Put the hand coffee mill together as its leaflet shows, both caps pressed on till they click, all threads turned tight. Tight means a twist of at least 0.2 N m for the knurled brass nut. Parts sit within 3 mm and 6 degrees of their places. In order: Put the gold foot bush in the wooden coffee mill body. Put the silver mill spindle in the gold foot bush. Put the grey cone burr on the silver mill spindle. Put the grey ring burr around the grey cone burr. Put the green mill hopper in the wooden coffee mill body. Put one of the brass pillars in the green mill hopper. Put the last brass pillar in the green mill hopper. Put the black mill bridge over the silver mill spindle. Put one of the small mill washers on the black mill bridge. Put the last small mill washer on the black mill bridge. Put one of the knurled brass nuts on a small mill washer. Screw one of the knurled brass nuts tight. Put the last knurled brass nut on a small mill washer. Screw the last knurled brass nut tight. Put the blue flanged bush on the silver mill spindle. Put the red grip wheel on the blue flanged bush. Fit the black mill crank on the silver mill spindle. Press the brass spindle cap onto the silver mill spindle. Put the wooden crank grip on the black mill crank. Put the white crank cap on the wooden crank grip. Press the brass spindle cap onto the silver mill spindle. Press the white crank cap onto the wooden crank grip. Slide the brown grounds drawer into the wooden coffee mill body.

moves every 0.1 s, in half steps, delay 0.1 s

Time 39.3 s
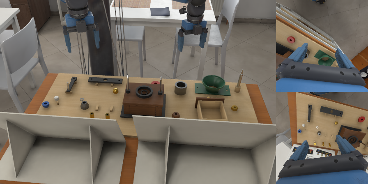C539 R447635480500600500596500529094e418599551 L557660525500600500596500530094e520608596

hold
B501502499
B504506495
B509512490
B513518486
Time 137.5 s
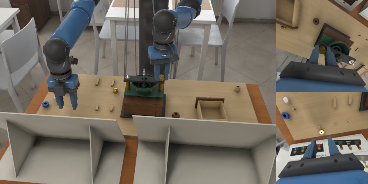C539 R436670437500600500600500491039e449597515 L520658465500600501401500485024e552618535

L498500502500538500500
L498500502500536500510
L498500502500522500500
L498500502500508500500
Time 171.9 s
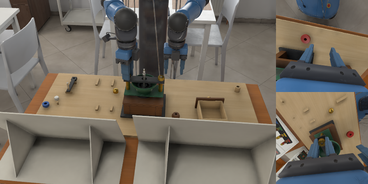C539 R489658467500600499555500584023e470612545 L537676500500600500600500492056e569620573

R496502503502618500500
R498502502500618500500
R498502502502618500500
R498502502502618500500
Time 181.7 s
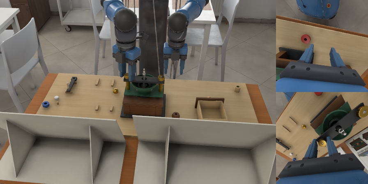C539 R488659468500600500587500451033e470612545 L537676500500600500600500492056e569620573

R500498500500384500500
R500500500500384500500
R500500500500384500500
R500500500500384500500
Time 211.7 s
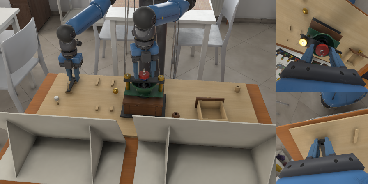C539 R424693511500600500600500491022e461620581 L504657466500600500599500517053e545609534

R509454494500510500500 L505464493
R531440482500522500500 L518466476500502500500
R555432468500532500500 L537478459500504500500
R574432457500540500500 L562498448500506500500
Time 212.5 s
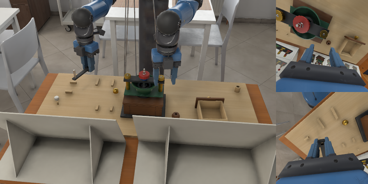C539 R448669497499600500584500445022e460620577 L525656452500600500600500509048e551606527

R595450449500558498500 L589558476498516500500
R595450449500558498500 L580566482498518500500
R596450446500558498500 L567568488500518498500
R598452446500556498500 L541558493500514498500
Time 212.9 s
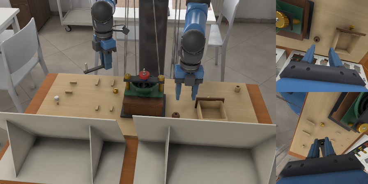C539 R469658486499600500552500415022e462619565 L544670447500600500600500497047e559607525

R598454446500554498500 L518544497
R596456446500552498500 L506524499498502500500
R595458449500550500500
R589466454500544500500
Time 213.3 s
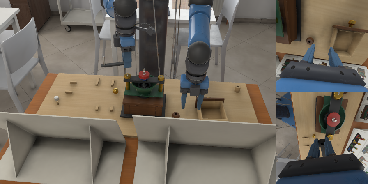C539 R491648474500600500514500401022e469614550 L548678446500600500600500492047e561606524

R577476462500534498500
R548494475500522498500
R522508488498512500500
R508510497
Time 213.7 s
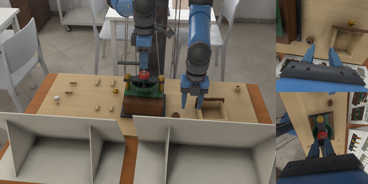C539 R505645467500600500491500400022e477608539 L548678446500600500600500492047e561606524

hold
hold
hold
hold
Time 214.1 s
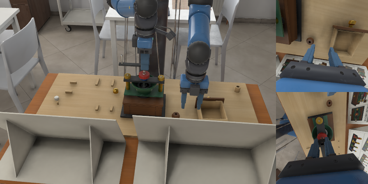C539 R505646467500600500490500400022e478608539 L548677446500600500600500492047e561606524

R500500500502502500500
R498502498
R498504498500502500500
R500508500
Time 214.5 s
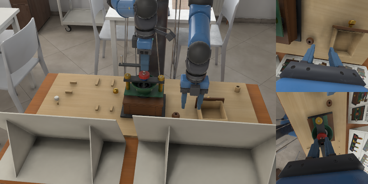C539 R505647466500600500489500401022e477608539 L548678446500600500600500492047e561606524

R500510502
R500510502
R500510500
R502510500
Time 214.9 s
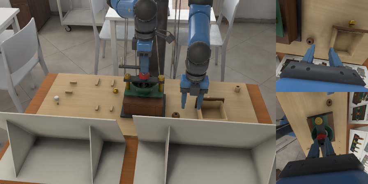C539 R505649466500600500489500401022e477608539 L548677446500600500600500492047e561606524

R500510500
R500510500
R500510500500498500500
R500508500
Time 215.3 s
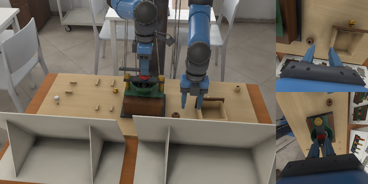C539 R505652466500600500489500401022e477608539 L548677446500600500600500492047e561606524

R498506500500498500500
hold
hold
R500498502500500500513
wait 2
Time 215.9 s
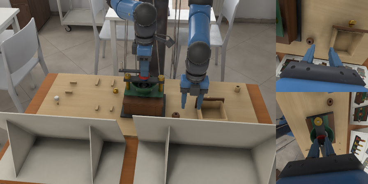C539 R505653466500600500490500400022e477609540 L548677446500600500600500492047e561606524

hold
R500500500
L490504502
L474512503
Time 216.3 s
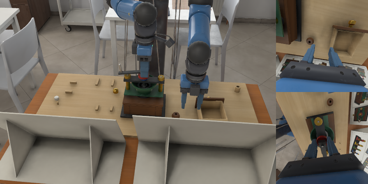C539 R505653466500600500490500400035e477608540 L548677446500600500600500492047e561606524

L458518503
L444522506
L450524507
L470522503
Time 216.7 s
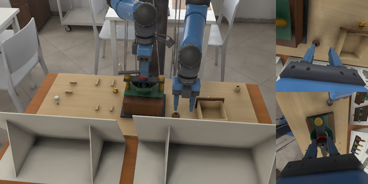C539 R505653466500600500490500400035e477608540 L538682447500600500600500492047e556604523

R500486500498498500500 L488516502
R498468502498494500500
R484460511498478500500
R461462523496458499500
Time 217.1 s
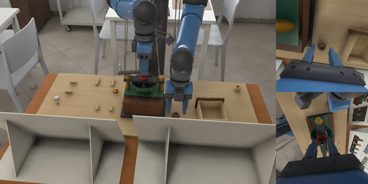C539 R505650466500600500492500400035e477609540 L535685447500600500600500492047e555604522

R445476534494444499500
R438492539494438501504
R438510541494434501500
R444524538494434503500 L500500500
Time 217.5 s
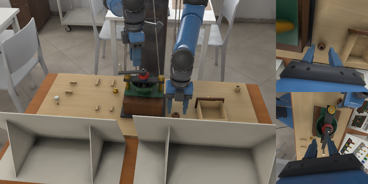C539 R494644473501600495531495405035e472613547 L535685447500600500600500492047e555604522

R449538535495432505500
R457546532497432505500
R463554531499432504500
R466562528499434506500
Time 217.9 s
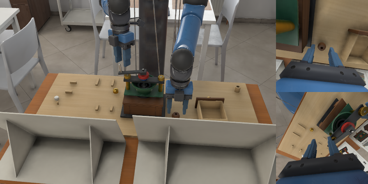C539 R483652481503600493574493433039e466618560 L535685447500600500600500492047e555604522

R470572526499434506500
R476578525501432506500
R482584524505434505500
R485592519507436505500
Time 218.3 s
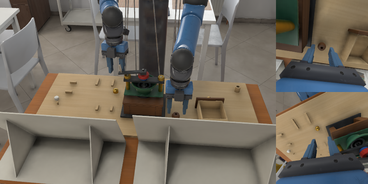C539 R476668486502600494598497479039e463619568 L535685447500600500600500492047e555604522

R492584514507450505500
R497564507505470503500
R498536502502486502500
R500514502
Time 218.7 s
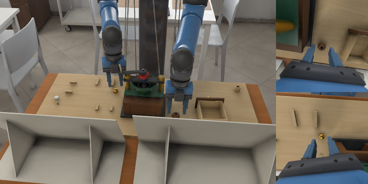C539 R474686489500600500599500516039e463619569 L535685447500600500600500492047e555604522

hold
hold
R500498500
hold
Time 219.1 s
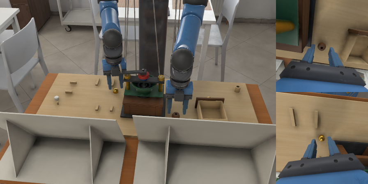C539 R474688490500600500598500518039e463619568 L535685447500600500600500492047e555604522

R500502500
R498516500
R498528502
R498528502
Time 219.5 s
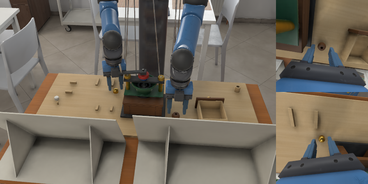C539 R474690490500600500598500518039e463619568 L535685447500600500600500492047e555604522

R500522502500500500461
R500512500
hold
hold
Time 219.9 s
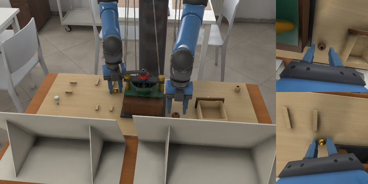C539 R474694490500600500598500518025e463619567 L535685447500600500600500492047e555604522

hold
hold
R500494502
R502472500
R506446497
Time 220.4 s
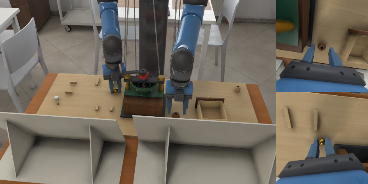C539 R474693490500600500598500517023e463619568 L535685447500600500600500492047e555604522

R517420493
R528404487498500500500
R539398479
R546398472500500498500
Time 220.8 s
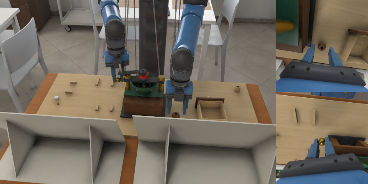C539 R478675488500600499598500517023e464619568 L535685447500600500600500492047e555604522

R551402465
R554408460
R561416453
R564426446
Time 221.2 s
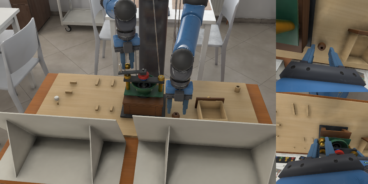C539 R490654480501600498598500517023e468617557 L535685447500600500600500492047e555604522

R563446442
R557470443502502500500
R538496461
R517512481500500500500
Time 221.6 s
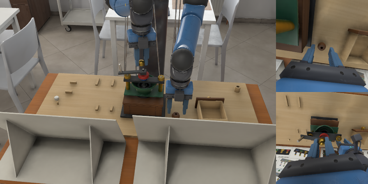C539 R503644467500600500599500517023e476609541 L535685447500600500600500492047e555604522

R505510495
R500502500
hold
hold
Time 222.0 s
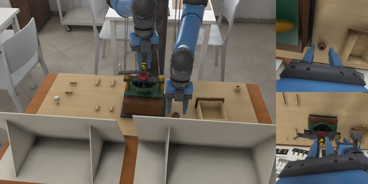C539 R504646466500600500599500517023e477608539 L535685447500600500600500492047e555604522

hold
R498500500
R496502503
R498506502
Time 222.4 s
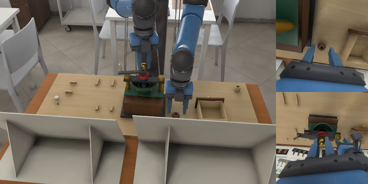C539 R504646466500600500599500517023e477608539 L535685447500600500600500492047e555604522

R500510502
R500510502
R504508501
R506508499
